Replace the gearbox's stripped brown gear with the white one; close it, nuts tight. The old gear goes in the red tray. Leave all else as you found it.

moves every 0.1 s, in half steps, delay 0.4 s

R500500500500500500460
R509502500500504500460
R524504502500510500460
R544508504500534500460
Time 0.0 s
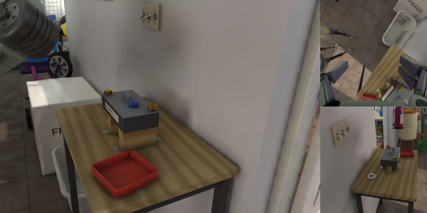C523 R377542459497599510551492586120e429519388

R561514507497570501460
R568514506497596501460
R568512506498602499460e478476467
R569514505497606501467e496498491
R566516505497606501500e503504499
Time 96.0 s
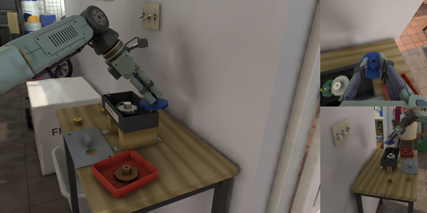C523 R488564431563576517526500403027e417538340

R496516502
hold
R500500500
hold
hold
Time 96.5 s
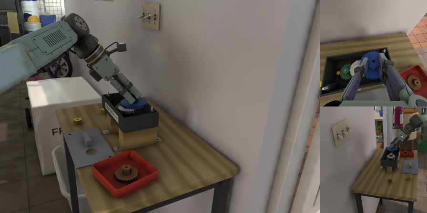C523 R477571440562576519529500404027e418540341

hold
R500502500
R500506500
R500508500
R500508500
R500510500
R500510500
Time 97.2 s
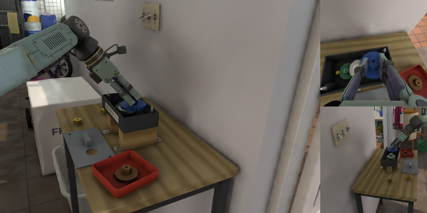C523 R477572440562576519529500404027e419540341

R500510500
R500510500
R500510500
R500510500
R500510500
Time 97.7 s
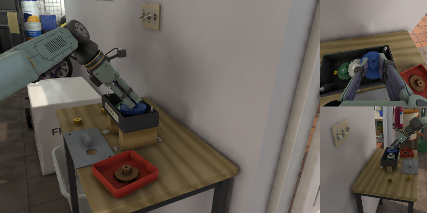C523 R477575440562576519529500404027e419541341

R500510500
hold
R500502500
hold
hold
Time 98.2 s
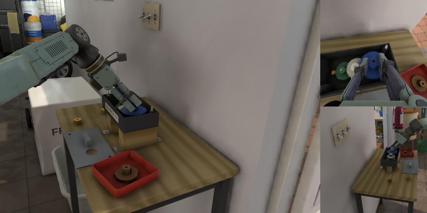C523 R477578440562576519529500404027e419543341

R500502500500500500517
hold
hold
hold
hold
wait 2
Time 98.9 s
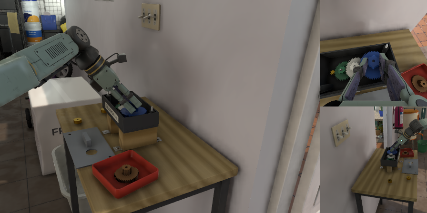C523 R477578440562576519529500404033e419543341

hold
R500488500
R500474500500500500490
R500462500
R497460498499502502500
R479472493499514506500
R460488486497528514500
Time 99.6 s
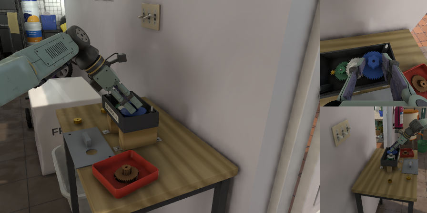C523 R477577440562576519529500404044e419542341

R445504483496544523500
R439514481499558530500
R436522482502564533500
R439526481504564532500
R439530481507564532500
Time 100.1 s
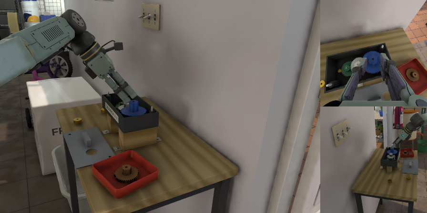C523 R471569438558581509515500401034e419533346

R441534482512566532500
R448540486515564530500
R452548487519564527500
R461556492523562525500
R469560494522560522500
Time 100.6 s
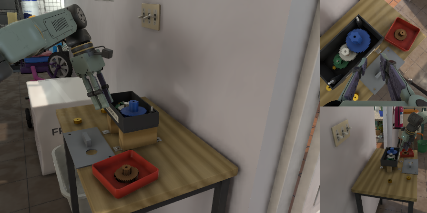C523 R454576433530595487457501410034e422529352

R481556496517544514500
R492548498510524506500
R498536499505508503500
R500524500
R500512500500500500500
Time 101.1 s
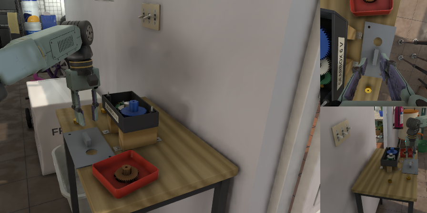C523 R444588430503600495417500445034e421537346

hold
hold
hold
R500508500
R500516500
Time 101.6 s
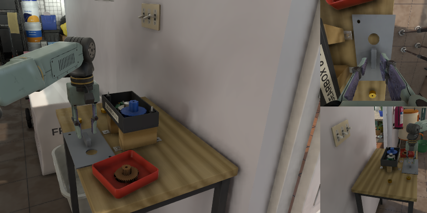C523 R442597430500600500411500454034e420542343

R500526500
R502528501
R502526501
R500518500
R500510500
hold
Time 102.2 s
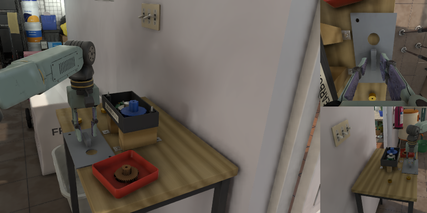C523 R442602430500600500411500454034e421544343

hold
R498500499500500500475
hold
hold
hold
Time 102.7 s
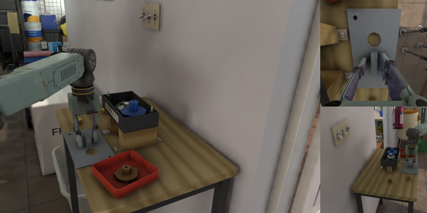C523 R443605430500600500411500454034e421545343

hold
hold
hold
hold
hold
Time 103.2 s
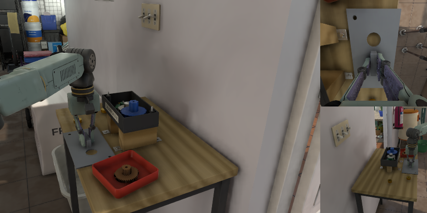C523 R442605430500600500411500454014e421545342

hold
R502488501
R502472501
R500446500
R502422501
R507404504
R511396509e498456520
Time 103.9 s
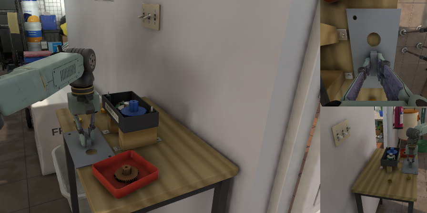C523 R443603430500600500411500454014e421544343

R521392516e504456532
R533400526e511456545
R551422540e523464561
R569446553
R582476563
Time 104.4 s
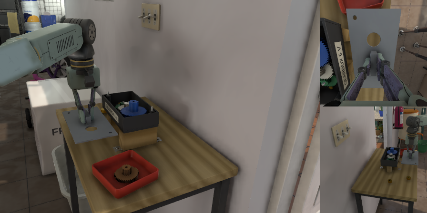C523 R445579432500600500411500454014e420532347

R583500564
R576516557
R560524544
R534526524
R513524510
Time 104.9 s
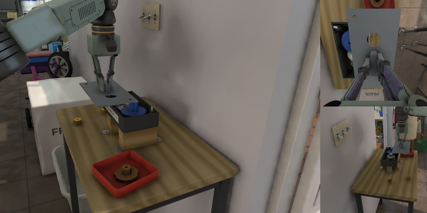C523 R459563443499600500411499454014e426526363

R503516502
hold
hold
hold
R500504500
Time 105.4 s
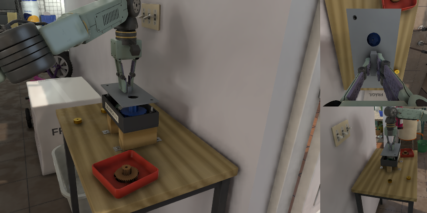C523 R472569453500600500411500454014e432529375

R500508500
R502510501
R501510503
R499510502
R498510499
R501510498
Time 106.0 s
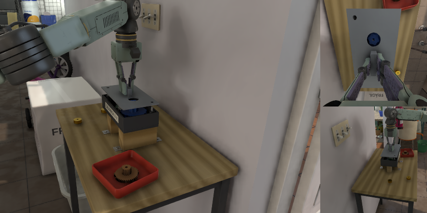C523 R472570453500600500411500454014e432529375

R500510500
R500510500
R500510500
R500510500
R500510500
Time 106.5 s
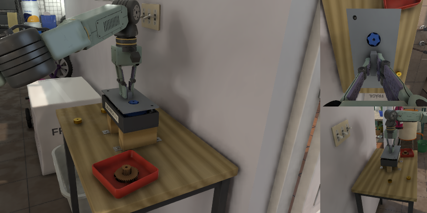C523 R472573453500600500411500454014e432531374

R500508500
hold
hold
R500502500500500500520
hold
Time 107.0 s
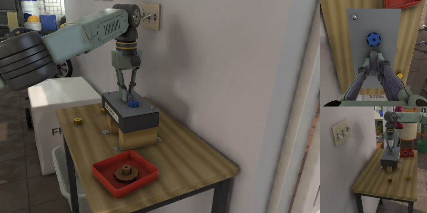C523 R472576453500600500411500454014e432532374

hold
hold
hold
hold
hold
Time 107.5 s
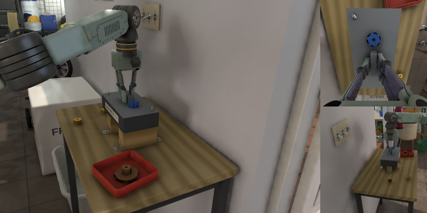C523 R472577453500600500411500454025e432532374

hold
R500488500
R500474500500500500510
R497464501500498500500
R489460503500490500500
R469468510500462500500
R447482516500432500500e503508499
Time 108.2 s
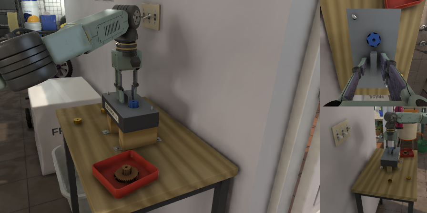C523 R472575453500600500411500454034e432531374

R436498519500412500500e508520498
R435508521500402500500e510524499
R436514519500396500500
R438516520499396502500e502506501
R438520520499396502500e501502503
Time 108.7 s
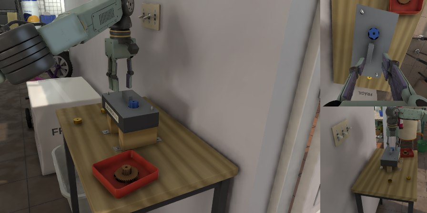C523 R464567455500600500433500426044e432531374

R439520518500398500500
R442524517502400501500e504508505
R444528517499398502500e505508507
R445532515499398502500e509518512
R446540518499396502500e507512508
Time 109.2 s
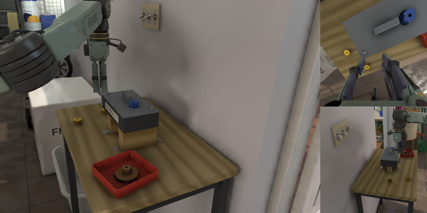C523 R446572461500600500525500403044e434535375

R454546515500398500500e508520509
R458552513500396500500e515542511
R467558509501400503500e509528505
R477562508501410503500e505520503
R486556504500440500500
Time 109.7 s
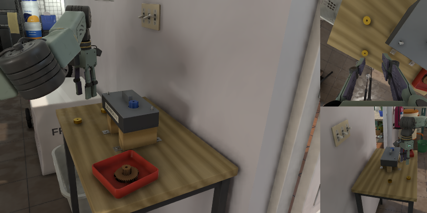C523 R431581465500600499594499466044e435538377

R492546502500472500500
R498532499500492500500
R501522498
R500512500
hold
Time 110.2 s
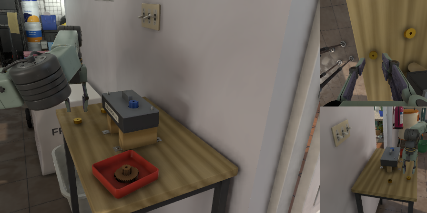C523 R425595467500600500593500538044e437544379

hold
hold
R502512501
R502524501
R500528500
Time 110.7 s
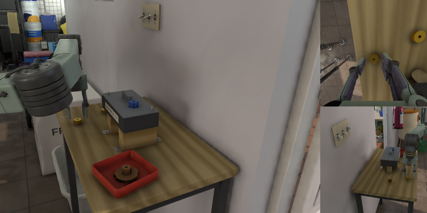C523 R424600467500600500591500541044e438547379

R501524498
R500514500
hold
R498500499
R498500499500500500478
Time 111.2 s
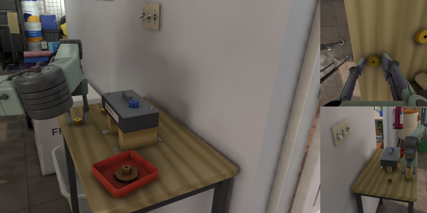C523 R425606467500600500591500541044e438550378

R500500500
hold
hold
hold
hold
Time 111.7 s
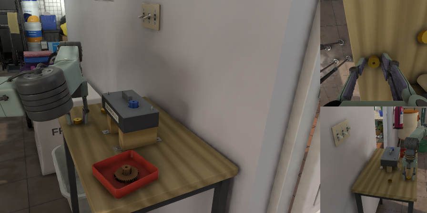C523 R424606467500600500591500541038e438550378

hold
R500500500500500500494
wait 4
R500486500500498500500
R503468499500496500500
R506440497500484500500
R513416494500468500500
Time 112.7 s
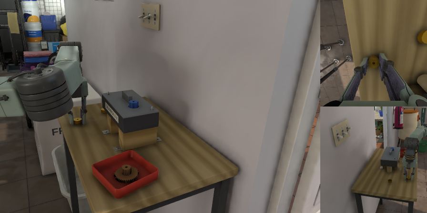C523 R424606467500600500591500541027e438550378

R528402488500454500500e490460490
R543398481500440500500e482446483
R560408472500436500500e479448476
R576420463500436500500e480458475
R588440458500436500500e488480477
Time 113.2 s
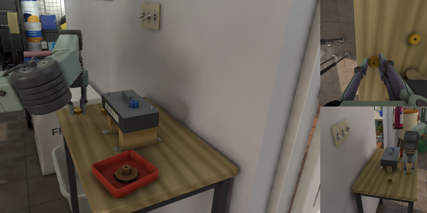C523 R427591466500600500582500557027e437542377

R598454453498434499500e487480479
R604468451499432497500e489488482
R604478451499434497500e496500491
R607486450498434499500e496492495
R607490450499436497500e499494502
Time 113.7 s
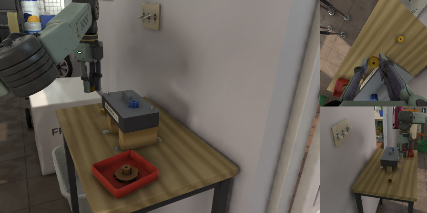C523 R444570458499600501541500591027e433534372

R609496450501434498500e506508510
R604508451499438497500
R591526458499452497500
R568540470499468497500
R539542483499484497500
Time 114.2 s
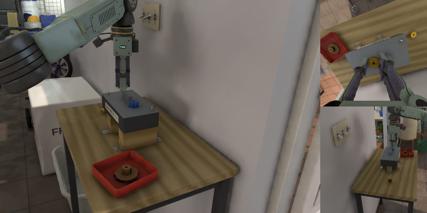C523 R473564444499600500480499598027e431532370

R515534495
R502518501
R499506502
hold
hold
